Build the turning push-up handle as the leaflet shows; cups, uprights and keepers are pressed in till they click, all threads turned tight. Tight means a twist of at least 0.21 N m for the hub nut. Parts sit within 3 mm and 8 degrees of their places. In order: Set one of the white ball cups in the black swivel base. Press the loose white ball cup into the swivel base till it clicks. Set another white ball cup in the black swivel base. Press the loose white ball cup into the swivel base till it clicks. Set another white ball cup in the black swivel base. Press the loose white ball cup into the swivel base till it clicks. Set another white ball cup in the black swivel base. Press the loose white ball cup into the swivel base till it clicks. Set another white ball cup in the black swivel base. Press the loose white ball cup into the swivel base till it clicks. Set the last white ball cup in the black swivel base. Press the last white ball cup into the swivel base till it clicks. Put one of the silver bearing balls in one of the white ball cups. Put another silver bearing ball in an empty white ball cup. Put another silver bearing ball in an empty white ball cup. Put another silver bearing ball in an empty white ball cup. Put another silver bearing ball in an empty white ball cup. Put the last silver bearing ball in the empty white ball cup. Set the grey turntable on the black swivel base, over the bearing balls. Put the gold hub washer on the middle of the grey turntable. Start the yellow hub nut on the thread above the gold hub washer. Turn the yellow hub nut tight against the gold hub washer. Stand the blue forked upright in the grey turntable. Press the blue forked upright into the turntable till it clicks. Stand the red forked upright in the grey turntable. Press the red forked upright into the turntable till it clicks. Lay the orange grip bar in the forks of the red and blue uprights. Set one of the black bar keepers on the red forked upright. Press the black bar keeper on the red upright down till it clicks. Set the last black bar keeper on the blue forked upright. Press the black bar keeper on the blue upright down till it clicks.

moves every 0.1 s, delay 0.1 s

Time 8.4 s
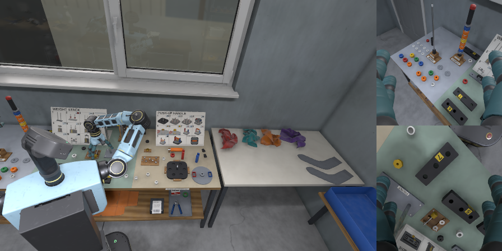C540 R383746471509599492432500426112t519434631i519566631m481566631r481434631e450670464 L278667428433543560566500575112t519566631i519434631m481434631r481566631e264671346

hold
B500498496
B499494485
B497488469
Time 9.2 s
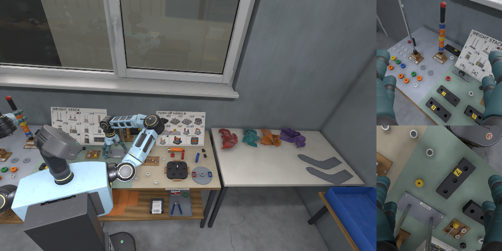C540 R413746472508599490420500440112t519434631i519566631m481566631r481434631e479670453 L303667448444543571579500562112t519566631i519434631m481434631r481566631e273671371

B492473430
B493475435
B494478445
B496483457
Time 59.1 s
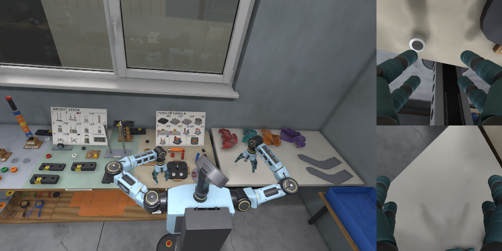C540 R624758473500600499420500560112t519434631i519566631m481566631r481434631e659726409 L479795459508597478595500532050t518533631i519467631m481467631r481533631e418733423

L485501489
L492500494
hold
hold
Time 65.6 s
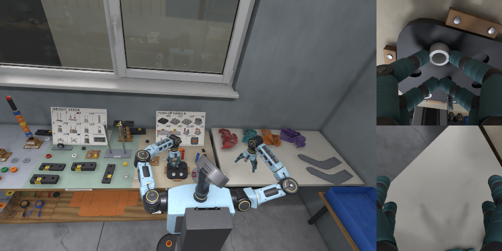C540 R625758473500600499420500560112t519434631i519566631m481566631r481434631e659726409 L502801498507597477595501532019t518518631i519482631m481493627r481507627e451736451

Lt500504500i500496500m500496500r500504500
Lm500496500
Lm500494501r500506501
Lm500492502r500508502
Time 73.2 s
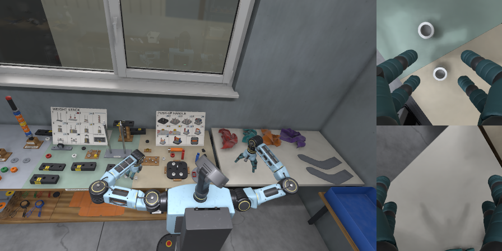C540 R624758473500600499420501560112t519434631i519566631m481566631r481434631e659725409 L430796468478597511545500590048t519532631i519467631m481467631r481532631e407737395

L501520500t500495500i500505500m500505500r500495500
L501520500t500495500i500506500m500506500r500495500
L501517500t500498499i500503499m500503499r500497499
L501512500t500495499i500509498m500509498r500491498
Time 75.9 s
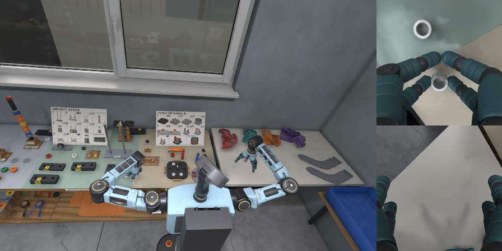C540 R624758473500600499420501560112t519434631i519566631m481566631r481434631e659725409 L431800469478597511545500590000t519510628i519494626m481483631r481518631e407738396

L531498515e506490531
L541497520e510487542
L552497526
L560496530
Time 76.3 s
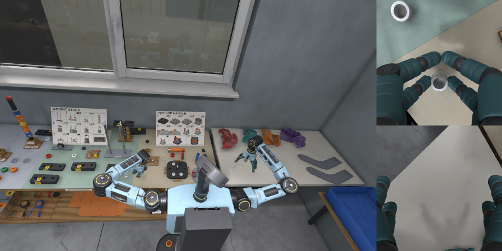C540 R624758473500600499420501560112t519434631i519566631m481566631r481434631e659725409 L443799475478597510545501590000t519510628i519494626m481483631r481518631e410734408

L565496533
L568496533
L568496533e541491560
L567496532e545491555
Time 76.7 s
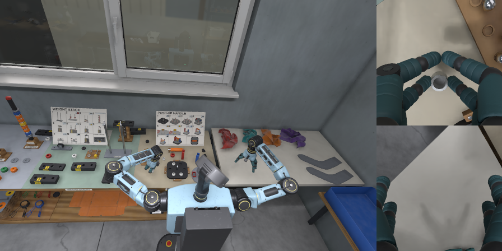C540 R624758473500600499420501560112t519434631i519566631m481566631r481434631e659725409 L463798485478597510544501590000t519510628i519494626m481483631r481518631e421731428

L559496529
L551496524
L538497518
L527498513
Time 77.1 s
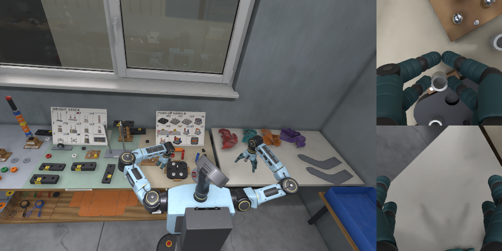C540 R625758473500600499420501560112t519434631i519566631m481566631r481434631e659726409 L481797493478597510544501590000t519510628i519494626m481483631r481518631e434729441

L516499507
hold
hold
hold
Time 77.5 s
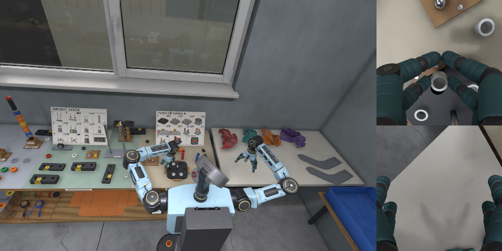C540 R625758473500600499420501560112t519434631i519566631m481566631r481434631e659726409 L485797495478597510545500590000t519510628i519494626m481483631r481518631e437729443

hold
hold
hold
L498499499
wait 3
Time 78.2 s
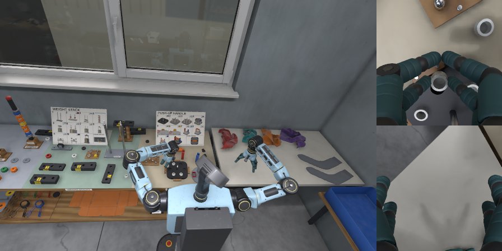C540 R625758473500600499420501560112t519434631i519566631m481566631r481434631e659726409 L485797495478597511545500590000t519510628i519494626m481483631r481518631e437729443

L499500499
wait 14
L507502495
L513504491
L516505489
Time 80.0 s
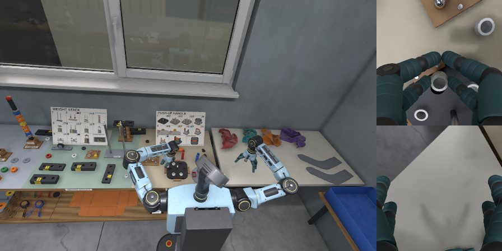C540 R625758473500600499420501560112t519434631i519566631m481566631r481434631e659726409 L486797494478597511545500589000t519510628i519494626m481483631r481518631e438730443

L514506491501500500500
L509506494
L504507496
L501506498
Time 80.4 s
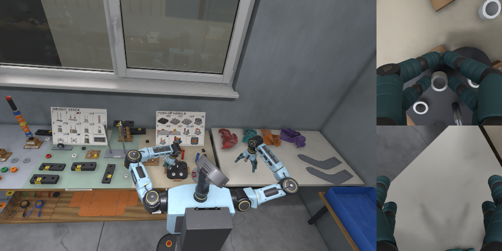C540 R625758473500600499420501560112t519434631i519566631m481566631r481434631e659726409 L490799492478597511545500589000t519510628i519494626m481483631r481518631e439730444

L499506499
L499504499
hold
hold
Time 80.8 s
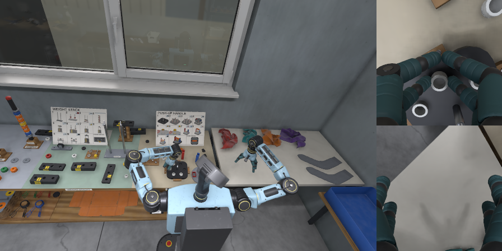C540 R625758473500600499420501560112t519434631i519566631m481566631r481434631e659726409 L490801492478597511545500589000t519510628i519494626m481483631r481518631e439731444

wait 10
Li500499501m500511496r500489496
Lt500505501i500493502m500505498r500495498
Lt500510503i500486504m500497500r500502500
Lt500511503i500485504m500495501r500505501
Lm500495500
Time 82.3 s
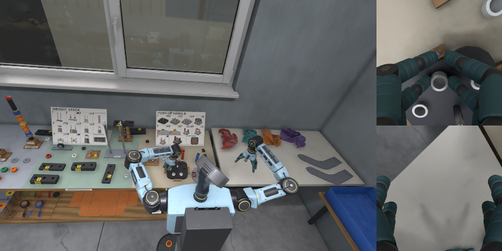C540 R625758473500600499420501560112t519434631i519566631m481566631r481434631e659726409 L490801492478597511545500589010t519515629i519488629m481482631r481519631e439731444

hold
Lm500497500
Lt500501500m500499500
L500499499
L500498499
L500494499
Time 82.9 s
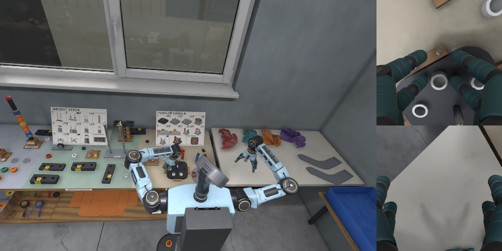C540 R625758473500600499420501560112t519434631i519566631m481566631r481434631e659726409 L490801492478597511545500589028t519523631i519478631m481477631r481522631e439731444

L499487499
L499485499
L499488499
hold
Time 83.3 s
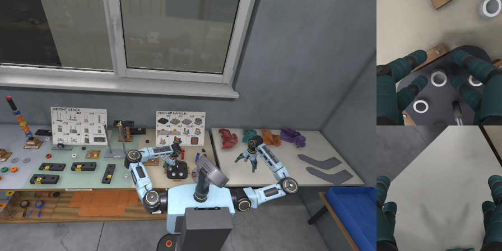C540 R625758473500600499420501560112t519434631i519566631m481566631r481434631e659726409 L490798492478597511545499589028t519523631i519478631m481477631r481523632e439730444

hold
hold
hold
L500500499t500489500i500511500m500511500r500494500
L500502499
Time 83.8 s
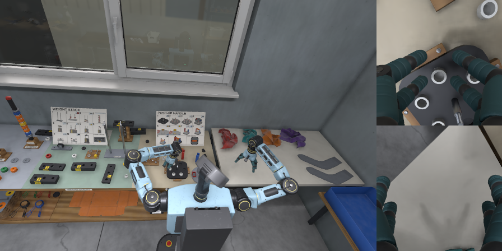C540 R625758473500600499420501560112t519434631i519566631m481566631r481434631e659726409 L490797492478597511545500589028t519522631i519478631m481477631r481522632e439729444

L500503499t500494500i500506500m500505500r500494500
L499503499t500497500i500504500m500505500r500494500
L499503499t500498499i500502499m500502499r500498499
L499503499t500494498i500509497m500508497r500492497
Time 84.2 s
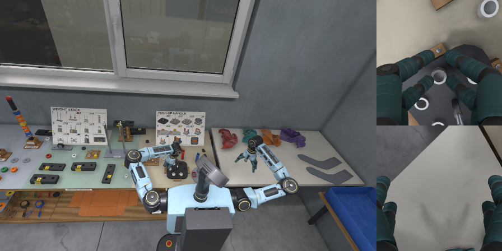C540 R625758473500600499420501560112t519434631i519566631m481566631r481434631e659726409 L490798492478597511545500589009t519513631i519487631m481487631r481515632e439730444

L499504499t500499500i500501500m500501500r500497500
L499506499m500500501
L499508499
L500510499
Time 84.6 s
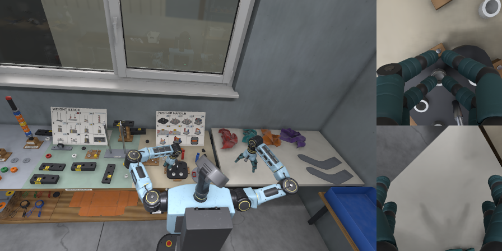C540 R625758473500600499420500560112t519434631i519566631m481566631r481434631e659726409 L490799492478597511545500589004t519510631i519490631m481489630r481511631e439730444

L499512499
L499513500
L499515500m500499501
L499515500r500499500
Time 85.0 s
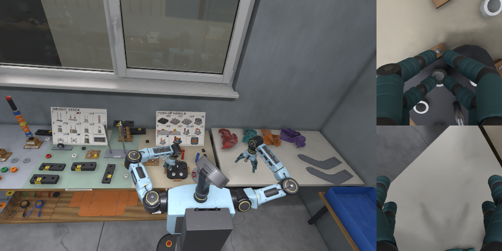C540 R625758472500600500420500560112t519434631i519566631m481566631r481434631e659725409 L490800491479597511545499589005t519511631i519489631m481491629r481512631e439731444

Lm500497503
L499513500m500496504
L499508500m500495505
L499502500
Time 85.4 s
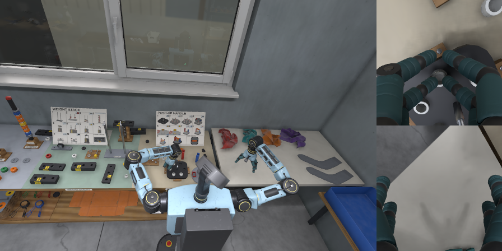C540 R625758472500600500420500560112t519434631i519566631m481566631r481434631e659725409 L490800491479597511545499589005t519511631i519489631m481491628r481512631e439731444

L499495500m500494505
L499490500m500493505
L499490500
Lm500495503
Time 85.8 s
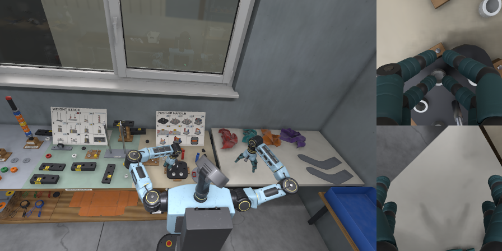C540 R625758473500600499420501560112t519434631i519566631m481566631r481434631e659726409 L490798492479597511545500589006t519511631i519489631m481486633r481511631e439730444

Lm500501499
Lm500503498
Lm500503497
Lm500502498
L499498500t500506500i500494500m500496499r500505500
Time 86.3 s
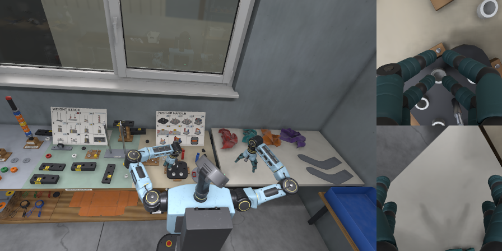C540 R625758473500600499420501560112t519434631i519566631m481566631r481434631e659726409 L490797492478597511545500589006t519511631i519489631m481488631r481511631e439730444

L498494503500504500500t500517500i500482500m500483500r500517500
L496489508500510500500t500521500i500479500m500479500r500521500
L492490516500519500500
L489493525500528500500
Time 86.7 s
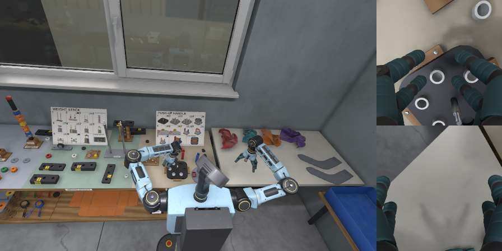C540 R625758473500600499420500560112t519434631i519566631m481566631r481434631e659726409 L489795494479597513552500585044t519531631i519470631m481470631r481529632e439729444

L485497534500537500500
L482500539500543500500m500499500e496503498
L480502543501547500500e496504498
L480503543501547500500
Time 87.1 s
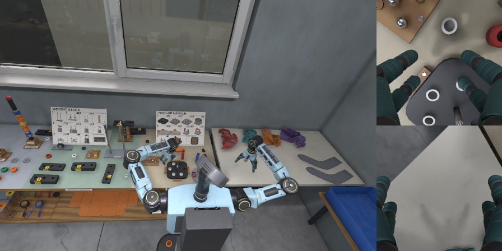C540 R625758473500600499420500560112t519434631i519566631m481566631r481434631e659726409 L485794506487597519583500556050t519533631i519467631m481467631r481533631e437730443

L482503539501543500500
L485502533501537500500
L488501525501528500500
L491501518502520500500
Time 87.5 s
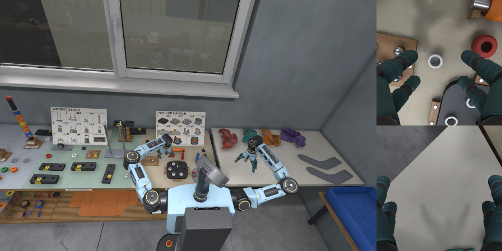C540 R625758473500600499420501560112t519434631i519566631m481566631r481434631e659726409 L481795518496597523599500517050t519533631i519467631m481467631r481533631e438732444

L494501510501512500500
hold
hold
hold
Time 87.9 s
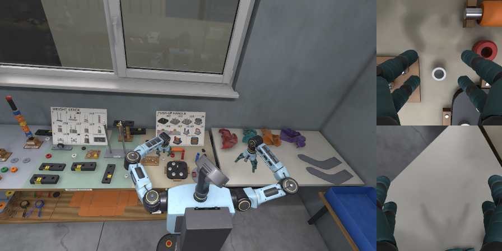C540 R625758473500600499420500560112t519434631i519566631m481566631r481434631e659726409 L480795520498597524600500506050t519533631i519467631m481467631r481533631e438733444

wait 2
L500506499t500495500i500505500m500505500r500495500
L500513498
L500519498t500495500i500505500m500505500r500495500
L499521498t500495500i500505500m500505500r500494500
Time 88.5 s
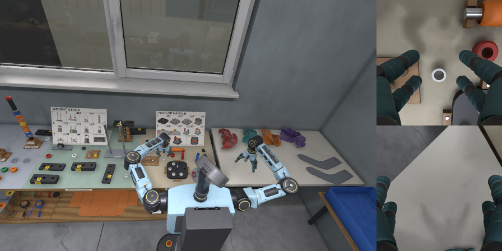C540 R625758473500600499420501560112t519434631i519566631m481566631r481434631e659726409 L480797520498597524600500506044t519530631i519470631m481470631r481530631e438733444

L499517499t500498499i500503499m500503499r500497499
L499512499t500494499i500509498m500509498r500491498
L500507499t500498499i500503499m500503499r500497499
Lt500496500i500506499m500506499r500493499
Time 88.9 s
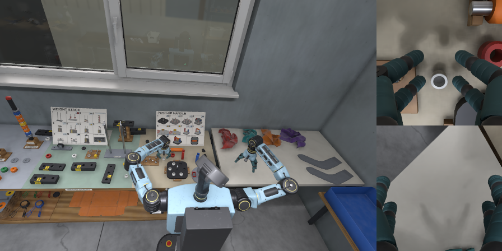C540 R625758473500600499420501560112t519434631i519566631m481566631r481434631e659726409 L480803520498597524600500506031t519524630i519477630m481477630r481523630e438736444

L500501499t500501501i500498501m500498501r500502501
Lt500501501i500498501m500498501
hold
hold
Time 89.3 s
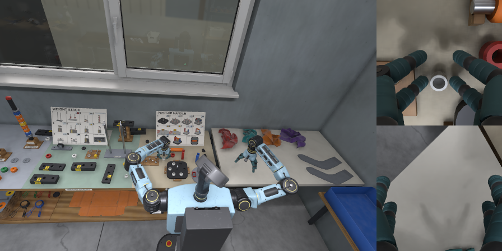C540 R625758473500600499420501560112t519434631i519566631m481566631r481434631e659726409 L480804520498597524600500506031t519524631i519477631m481477631r481523631e439736444

Lt500488500i500511500m500511500r500488500
L499500499r500488500
Lt500489500i500512500m500512500r500489500
Lt500500499i500502499m500504498r500496498
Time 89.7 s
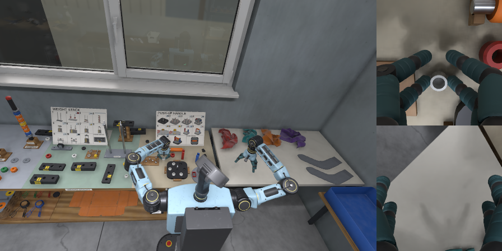C540 R625758473500600499420501560112t519434631i519566631m481566631r481434631e659726409 L480804520498597524600500506012t519514631i519485631m481482632r481518632e438736444

L500498499t500499498i500504497m500509496r500491496
L500496499t500497497i500506496m500512494r500487494
L500490499
L499485499m500512495
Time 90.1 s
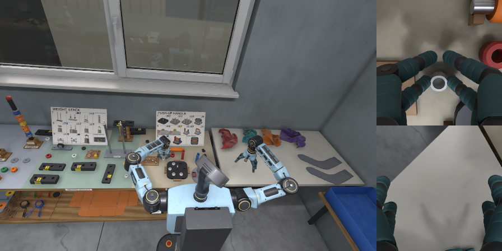C540 R625758473500600499420501560112t519434631i519566631m481566631r481434631e659726409 L480803520498597524600500506003t519511629i519491628m481482631r481517631e438736444

L499487499
hold
hold
hold
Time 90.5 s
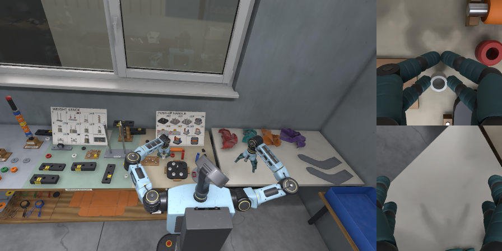C540 R625758473500600499420501560112t519434631i519566631m481566631r481434631e659726409 L480800520498597524600500506000t519509628i519493627m481482631r481517631e438735444

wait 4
L507495496
L517491493
L530484488
L540479485
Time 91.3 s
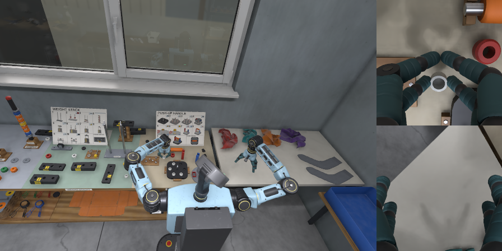C540 R624758473500600499420501560112t519434631i519566631m481566631r481434631e659726409 L483798519498597524600500506000t519509628i519493627m481482631r481517631e439733445

L550473481
L558470478e523483511
L563475476e529483513
L562484476
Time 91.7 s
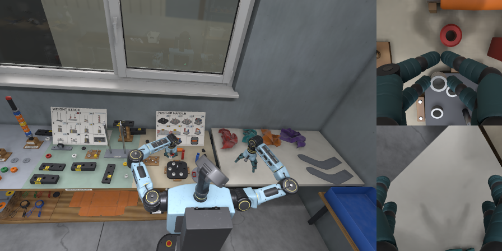C540 R625758473500600499420501560112t519434631i519566631m481566631r481434631e659725409 L498790513498597524600500506000t519509628i519493627m481482631r481517631e445729447

L548504481
L530521488
L514528493500500499500
L505525496
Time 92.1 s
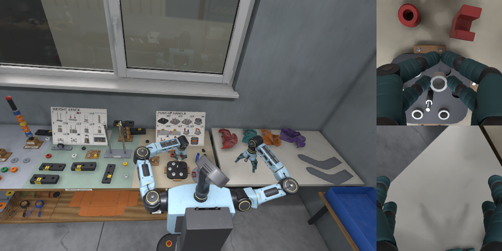C540 R625758473500600499420500560112t519434631i519566631m481566631r481434631e659725409 L513791508498597524600501506000t519509628i519493627m481482631r481517631e452729450

L502516498
hold
L500503499
L499501499
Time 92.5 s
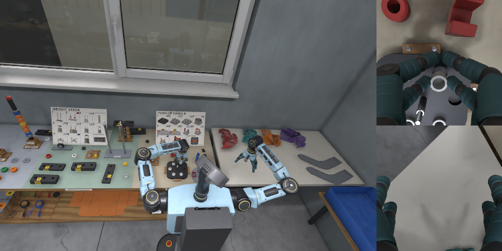C540 R625758473500600499420501560112t519434631i519566631m481566631r481434631e659726409 L514797507499597524600500506000t519509628i519493627m481482631r481517631e452731451

hold
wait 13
L499500499
L500504500
L500508501
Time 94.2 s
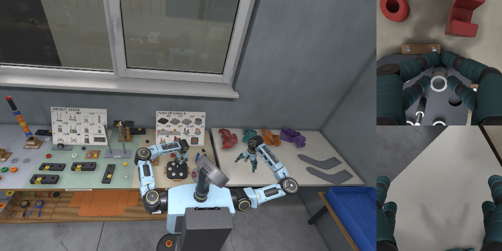C540 R625758473500600499420500560112t519434631i519566631m481566631r481434631e659726409 L514797507499597524600500506000t519509628i519493627m481482631r481517631e452731451

L501509501
L500508500
L500506499501500499500
L499505499
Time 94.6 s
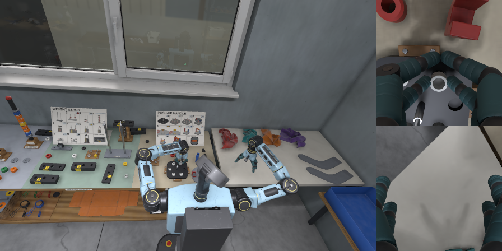C540 R625758473500600499420501560112t519434631i519566631m481566631r481434631e659726409 L514800508499597524600500506000t519509628i519493627m481482631r481517631e453733451

L499504499
hold
hold
hold
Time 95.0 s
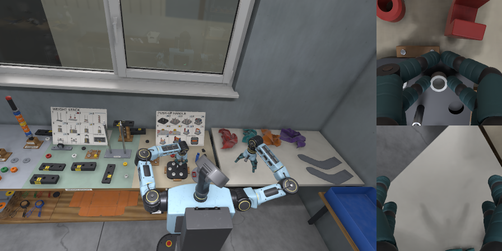C540 R625758473500600499420500560112t519434631i519566631m481566631r481434631e659726409 L514801508499597525600499506000t519509628i519493627m481482631r481517631e453733451

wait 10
Lt500502500i500498500m500510496r500490496
Lt500507501i500492502m500504498r500497498
Lt500511503i500486504m500497500r500503500
Lt500511502i500486503m500495500r500505500
Li500491502r500505500
